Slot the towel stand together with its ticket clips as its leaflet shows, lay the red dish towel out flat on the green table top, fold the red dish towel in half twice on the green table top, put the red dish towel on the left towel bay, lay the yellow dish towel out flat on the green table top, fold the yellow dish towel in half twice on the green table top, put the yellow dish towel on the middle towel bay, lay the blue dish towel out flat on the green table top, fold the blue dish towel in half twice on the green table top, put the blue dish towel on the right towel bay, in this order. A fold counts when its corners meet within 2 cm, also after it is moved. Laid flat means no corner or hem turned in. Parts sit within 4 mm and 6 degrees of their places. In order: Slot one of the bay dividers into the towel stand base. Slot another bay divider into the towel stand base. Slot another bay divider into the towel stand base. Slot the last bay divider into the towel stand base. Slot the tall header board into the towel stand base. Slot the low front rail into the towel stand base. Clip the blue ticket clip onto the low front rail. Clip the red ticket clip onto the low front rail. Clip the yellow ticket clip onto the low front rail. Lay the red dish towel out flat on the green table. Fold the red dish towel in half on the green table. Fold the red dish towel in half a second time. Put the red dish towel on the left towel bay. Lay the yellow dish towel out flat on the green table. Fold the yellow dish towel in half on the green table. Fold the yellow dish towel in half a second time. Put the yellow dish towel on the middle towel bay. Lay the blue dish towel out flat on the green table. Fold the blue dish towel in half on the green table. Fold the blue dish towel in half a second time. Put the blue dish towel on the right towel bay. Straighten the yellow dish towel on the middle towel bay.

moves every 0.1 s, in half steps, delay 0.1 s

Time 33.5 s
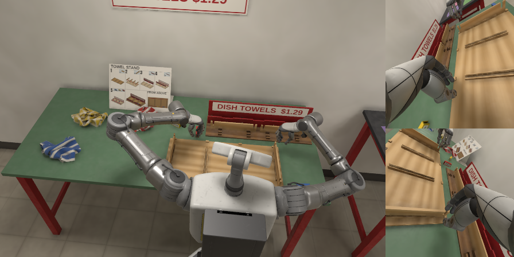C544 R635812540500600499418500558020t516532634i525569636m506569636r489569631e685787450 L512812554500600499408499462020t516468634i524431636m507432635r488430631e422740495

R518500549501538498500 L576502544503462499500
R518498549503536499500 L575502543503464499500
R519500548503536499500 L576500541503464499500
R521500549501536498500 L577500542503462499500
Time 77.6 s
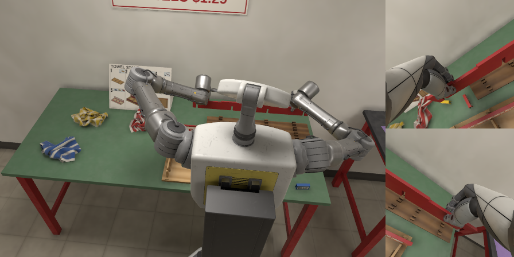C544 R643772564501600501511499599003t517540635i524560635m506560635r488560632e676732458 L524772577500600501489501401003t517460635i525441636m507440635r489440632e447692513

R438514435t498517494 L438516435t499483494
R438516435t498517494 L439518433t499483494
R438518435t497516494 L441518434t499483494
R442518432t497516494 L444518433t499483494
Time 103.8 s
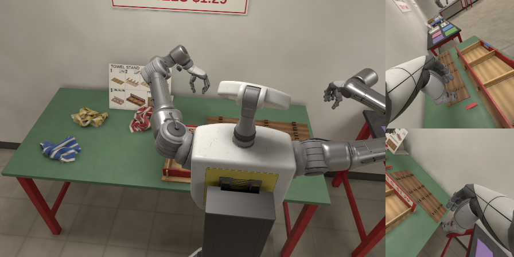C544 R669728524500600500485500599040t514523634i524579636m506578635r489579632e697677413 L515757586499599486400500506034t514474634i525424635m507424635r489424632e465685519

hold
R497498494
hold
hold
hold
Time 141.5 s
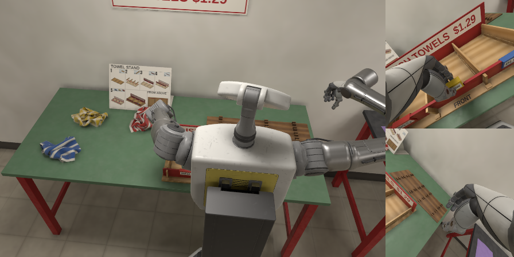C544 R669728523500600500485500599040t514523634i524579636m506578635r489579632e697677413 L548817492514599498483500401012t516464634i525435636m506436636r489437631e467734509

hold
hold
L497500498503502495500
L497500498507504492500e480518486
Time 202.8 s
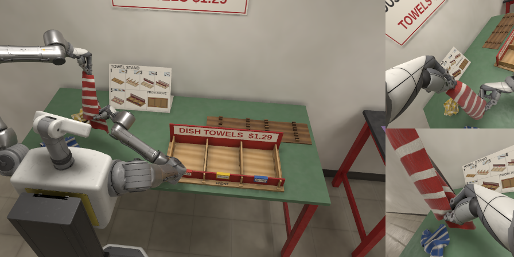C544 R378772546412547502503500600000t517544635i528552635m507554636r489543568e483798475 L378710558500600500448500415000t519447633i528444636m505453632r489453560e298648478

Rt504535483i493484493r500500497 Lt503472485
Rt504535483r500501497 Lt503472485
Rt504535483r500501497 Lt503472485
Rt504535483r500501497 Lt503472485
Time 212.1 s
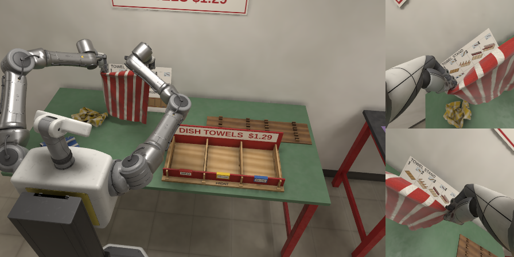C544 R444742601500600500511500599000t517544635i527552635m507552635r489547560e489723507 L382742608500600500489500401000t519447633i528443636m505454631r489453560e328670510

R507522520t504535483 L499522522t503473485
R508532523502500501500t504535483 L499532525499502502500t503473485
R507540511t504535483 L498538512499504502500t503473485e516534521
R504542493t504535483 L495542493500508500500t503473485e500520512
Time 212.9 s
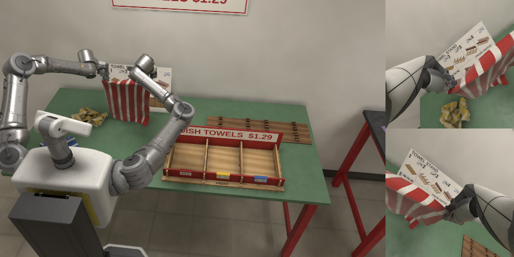C544 R445758600500600502510498599000t517544635i527552635m507552635r489547560e493733505 L381758607500600500479500402000t519447633i528443637m505454631r489453560e325677514

R494548446t504535483 L492546445500516500500t503473485e446530506
R494548446500498500500t504535483 L490546446500516500500t503473485e452526503
R494546446502496501500t504535483 L490546446498516499500t503473485e461522500
R495544444t504535483e529532473 L489546443498518499500t503473485e463522500
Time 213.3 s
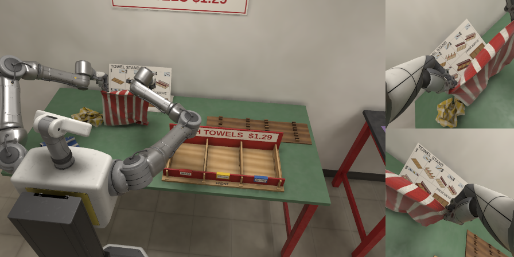C544 R444768589500600504508496600000t517544635i527552635m507552635r489547560e501741499 L380768596499600500468500405000t519447633i528443637m505454631r489453560e314680514

R493544443502498501500t504535483e527530474 L492546442498518499500t503473485e465526501
R495544444503498499500t504535483 L491544444500516500500t503473485e462530501
R495546444t504535483 L491546444500516500500t503473485e464532502
R494546446500498500500t504535483 L491546444498516499500t503473485e467534502
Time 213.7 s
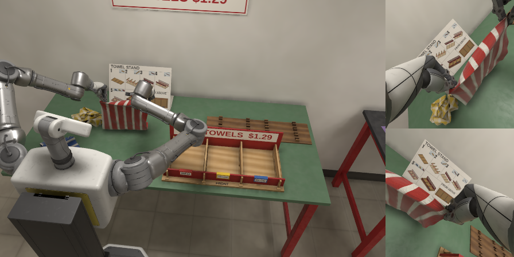C544 R443778577500600507507493600000t517544635i527552635m507552635r489547560e508749493 L379777584499600500456500410000t519447633i528443637m505454631r489453560e305685513

R494546446502496501500t504535483 L488548445498516499500t503473485e467536502
R495546444503496499500t504535483 L489548443498518499500t503473485e469536501
R495544444503498499500t504535483 L491546444498518499500t503473485e468538500
R495546444503498499500t504535483 L490546446500518500500t503473485e470538499
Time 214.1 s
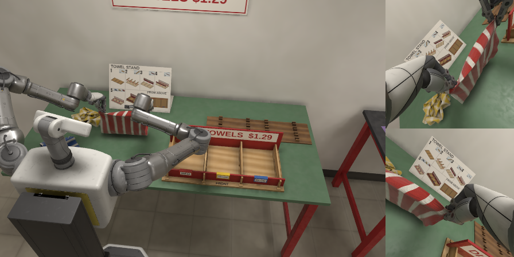C544 R442788566500600509505491600000t517544635i528552635m507552635r489547560e512756487 L377788573499600500445500416000t519447633i528443637m505454631r489453560e297692512

R496546447503496499500t504535483 L490546446500520500500t503473485
R496548447503496499500t504535483 L490548446498522499500t503473485
R496548447504496500500t504535483 L489548447498522499500t503473486
R497548445504498500500t504535483 L489548447500524500500t503473486
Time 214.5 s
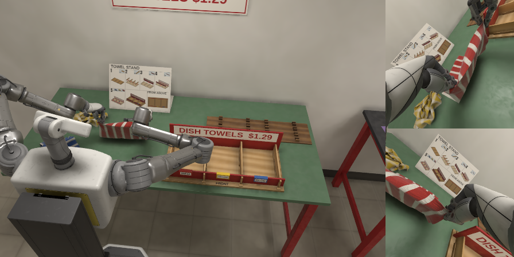C544 R440798555500599511502489599000t517544635i528552635m507552635r489547560e516764480 L376798562500600500434500425000t519446633i528443637m505454631r489453560e291700512

R497548445505498499500t504535483 L491548447500524500500t503473486
R496548447505496499500t504535483 L491548447500524500500t503474486
R496548447506496501500t504535483 L489548447498524499500t503474486
R499548446506496501500t504535483e511532456 L489548447498524499500t503474486
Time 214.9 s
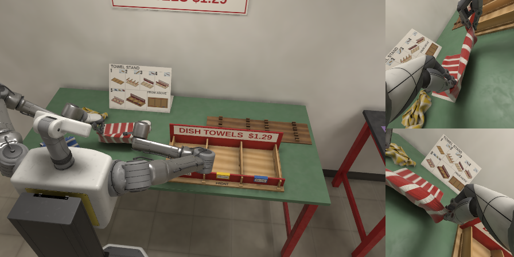C544 R439808544500599516500484599000t517544635i528552635m507552635r489547560e518773471 L375808551500600500422500438000t519446633i528443637m505454631r489453560e285709511

R499548446505496499500t504535483e510530458 L489548447500524500500t503474486
R498548448505496499500t504535483e506532457 L489548447500524500500t503474486
R496550447505496499500t504535483e503534454 L489548447500524500500t503474486
R497550445505496499500t504535483e504532452 L489548447500524500500t503474486
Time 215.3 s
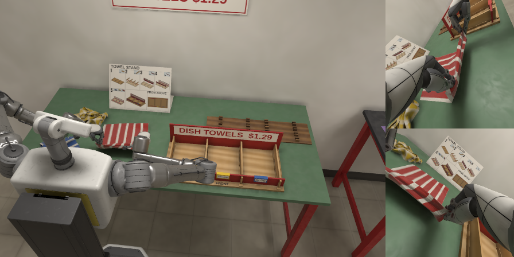C544 R438819533499598520497480598000t517544635i528552635m507552635r489547560e520780462 L374818540500600500412500452000t519445633i528442637m505454631r489453560e282717510

R497548445506496501500t504535483e504530449 L489548447500524500500t503475486
R498548448506496501500t504535483e504528449 L490548448500524500500t503475486
R498544451t504535483e502524453 L491544451499522502500t503475486
R499540453504498500500t504535483e501520459 L489540455499520502500t503475486
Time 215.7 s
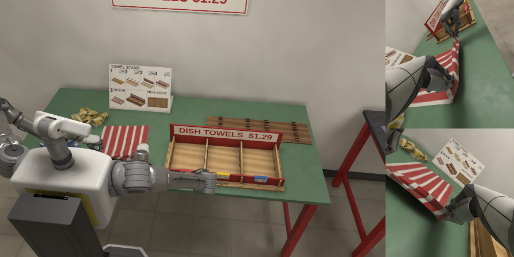C544 R437829522498597524495476597000t517544635i528552635m507552635r489547560e520787451 L373828529500600500405500468000t519445632i528442637m505454631r489453560e279726508

R500532461t504535483e502516464 L491532460500516500500t503475486
R502524469t504535483e502512473 L492524466500510500500t503475486
R502516473501500498500t504535483 L493516473500506500500t503475486
R502512476t504535483 L491512479500506500500t503475486
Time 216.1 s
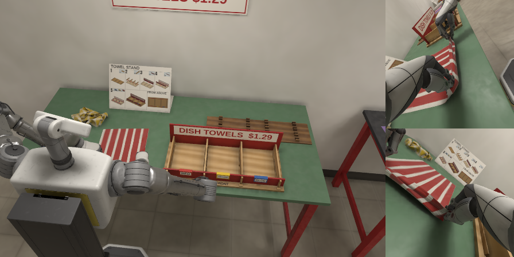C544 R436835515498597526494474596000t517544635i528552635m507552635r489547560e520792444 L372835521500600500403500477000t520444632i528441637m505455631r489453560e278731508

R504508484t504535483 L494506487t503475486
R505506491t504535483 L494504490t503475486
Rt504535483 Lt503475486
Rt504535483 Lt503475486
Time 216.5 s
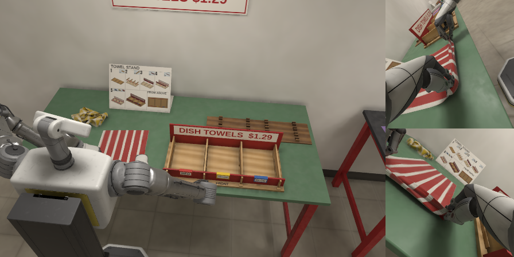C544 R435837512498596526494474596000t517544635i528552635m507552635r489547560e520793441 L372836518500600500402500479000t520444632i528441637m505455630r489453560e277733507

Rt504535483 Lt503475486
Rt504535483 Lt503475486
Rt504535483 Lt503475486
Rt504535483 Lt503475486
Rt504535483 L501498498500500500500t503475486
Rt504535483 Lt503475486
Rt504535483 Lt503475486
Rt504535483 Lt503475486
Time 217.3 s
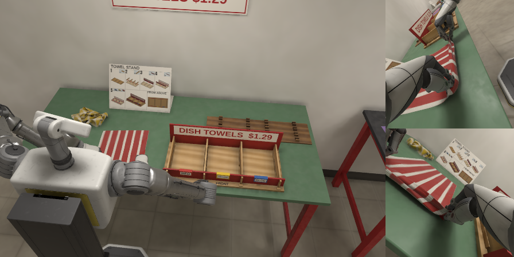C544 R435837512498597526494474596000t517544635i528552635m507552635r489547560e520793440 L372836518501600500402500479000t520444632i528441637m505455630r489453560e277734507

Rt504535483 Lt502476487m500505497
Rt504535483 L495500501t501486492i495514495m500498500r500501502
Rt504535483 L492500502501498503500t497509500i497501498m501484504r500501505
Rt504535483 Lt495525502i497488499m501477504r501503509
Rt504535483 L496498500500498500500t496525503i498487499m502471506r500502506
Rt504535483 Lt495530505i499487499m502469507r500501505
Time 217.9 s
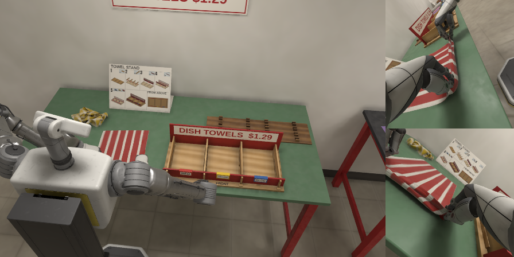C544 R435837512498597526494474596000t517544635i528552635m507552635r489547560e520793440 L372836518500600500402500478000t520444630i528438637m506453629r489454564e277734507

Rt504535483 Lt493541507i499490498m502467508r500501503
Rt504535483 Lt491549508i498493498m502464509
Rt504535483 Lt491550507m502467506
Rt504535483 L499496502t498514501i500501500m500496501
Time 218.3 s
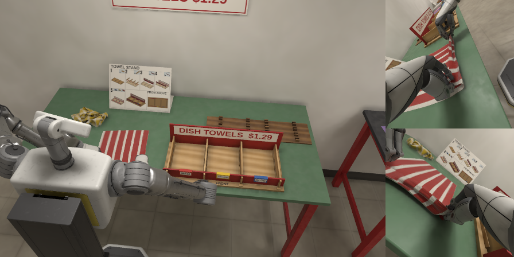C544 R436837512498597526494474596000t517544635i528552635m507552635r489547560e520793440 L371836518500600500403500477029t516468633i525423634m507422635r489457571e277734506

Rt504535483 Lt502490500i501504501m499511499
Rt504535483 L501492503500494500500t503484501m499515499
Rt504535483 L501486503500488500500t502488500
Rt504535483 L500484504500484500500
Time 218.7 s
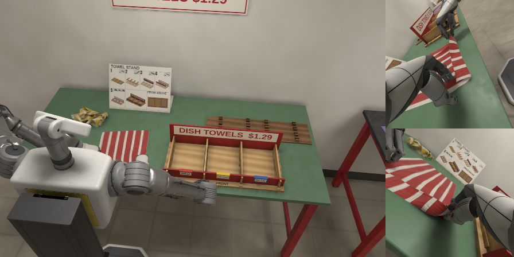C544 R436837512498597526494474596000t517544635i528552635m507552635r489547560e520793440 L371836519500600500403500477042t513481634i525424635m507420636r489457571e277733506

Rt504535483 L500484504502482501500
Rt504535483 L500484504502480501500
Rt504535483 L500482504500480500500
Rt504535483 L500482504500480500500
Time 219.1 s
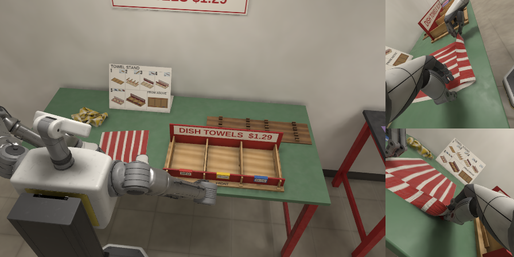C544 R436837512498597526494474596000t517544635i528552635m507552635r489547560e520793440 L371832520500600500407500463030t515472634i526426635m507426635r489457571e275734504

Rt504535483 L500484504500482500500
Rt504535483 L501484505502482501500
Rt504535483 L500486504502484501500
Rt504535483 L501490503500488500500
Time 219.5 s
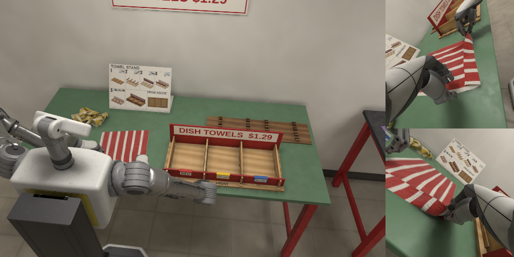C544 R436837512498597526494474596000t517544635i528552635m507552635r489547560e520793440 L371829522499600500413499450030t515472634i526426635m507426635r489457571e273735503

Rt504535483 L500492500500492500500
Rt504535483
Rt504535483
Rt504535483
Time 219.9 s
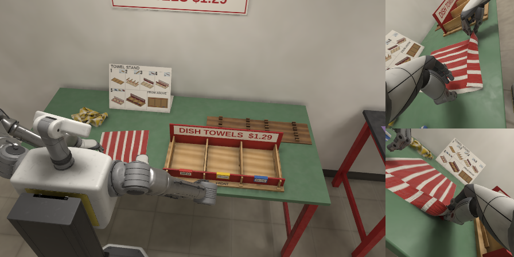C544 R436837512498597526494474596000t517544635i528552635m507552635r489547560e520793440 L371828523499600500417499445030t515472634i526426635m507426635r489457571e273735503

Rt504535483
Rt504535483 L501500498m500501500
Rt504535483 L505504499500504500500t500497500i500504500m500505500
Rt504535483 L512508500500510500500
Rt504535483 L518514501500518500500t501496500i500504500m500505500
Rt504535483 L523520500501522498500t501496500i500504500m500505500
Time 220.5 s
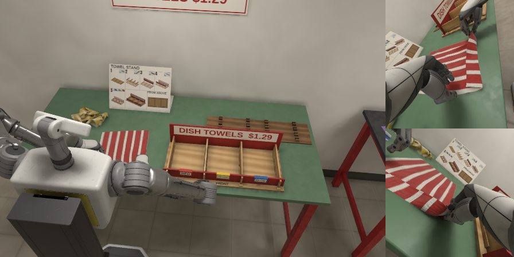C544 R436837512498597526494474596000t517544635i528552635m507552635r489547560e520793440 L372829523499600500415499448025t515470634i526429635m507429635r489457571e274735504

Rt504535483 L526522499501522498500i500504500m500505500
Rt504535483 L526522499500522500500t500497500i500504500m500505500
Rt504535483 L522520499500522500500t500497500i500504500m500505500
Rt504535483 L516518496501518498500t500497500i500504500m500505500
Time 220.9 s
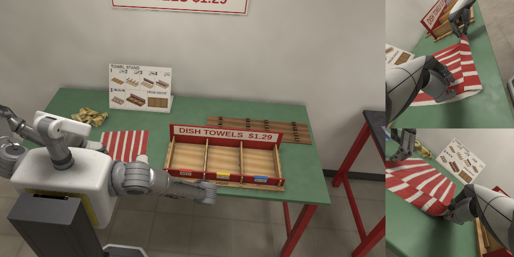C544 R436837512498597526494474596000t517544635i528552635m507552635r489547560e520793440 L377834523500600500407500462016t516467634i526433635m507435635r489457571e280737508

Rt504535483 L512518491500514500500t501497500i500504500m500505500
Rt504535483 L508518486500512500500t501497500i500505500m500505500
Rt504535483 L504512481500510500500t501497500i500505500m500505500
Rt504535483 L499506478t501497500i500505500m500504500
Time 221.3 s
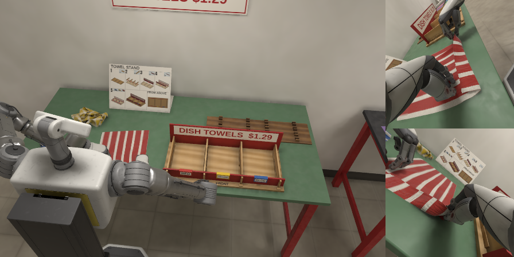C544 R436837512498597526494474596000t517544635i528552635m507552635r489547560e520793440 L380838522500600500404500474007t516463634i526438635m507441635r489457571e284738511

Rt504535483 L494500474t501497501i500505500e493502496
Rt504535483 L494498471t500497501i500505500m500502500e491502495
Rt504535483 L494498471t501496501i500505500m500504500
Rt504535483 L494500471t501494500i500505499m500504500
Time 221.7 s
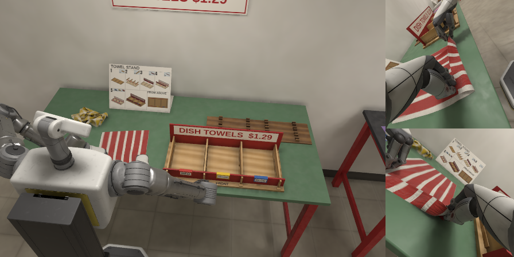C544 R436837512498597526494474596000t517544635i528552635m507552635r489547560e520793440 L380839517500600500403500476000t517459635i526444636m507445635r489457571e283740510

Rt504535483 L494498471t501493500
Rt504535483 L494498471t501492499
Rt504535483 L494500471t502485495i498506498m499507497r500500499
Rt504535483 L494500471t503473489i495512495m498512493r500500497
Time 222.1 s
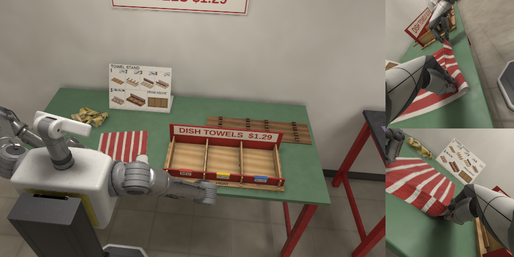C544 R436837512498597526494474596000t517544635i528552635m507552635r489547560e520793440 L379839512500600500403500476000t517457636i526447635m507447636r489457571e280742507

Rt504535483 L493500475t505464482i494517492m498517489
Rt504535483 L495498481t504465483i494517492r500500497
Rt504535483 L497498489t504466483m496515491r500500497
Rt504535483 Lt504466483r500500497
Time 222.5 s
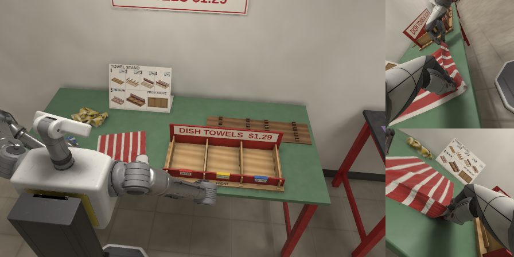C544 R436837512498597526494474596000t517544635i528552635m507552635r489547560e520793440 L377839506500600500403500476000t518453635i525446636m507451634r489457568e278743505

Rt504535483 Lt504469484m499506496r500500497
Rt504535483 Lt503470484r500499497
Rt504535483 Lt503471484r500499497
Rt504535483 Lt503471484r500499497
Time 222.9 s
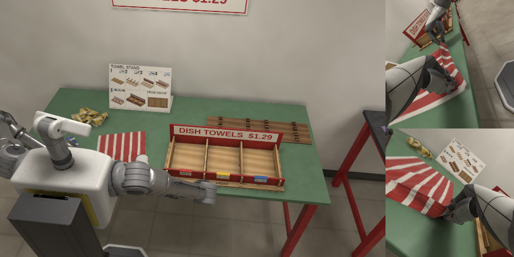C544 R436837512498597526494474596000t517544635i528552635m507552635r489547560e520793440 L377839506500600500403500476000t519450634i527445636m505460629r489457564e278743505

Rt504535483 Lt503471484r500499498
Rt504535483 Lt503471485r500499498
Rt504535483 Lt503471485r500498499
Rt504535483 Lt503471485
Rt504535483 Lt503471484
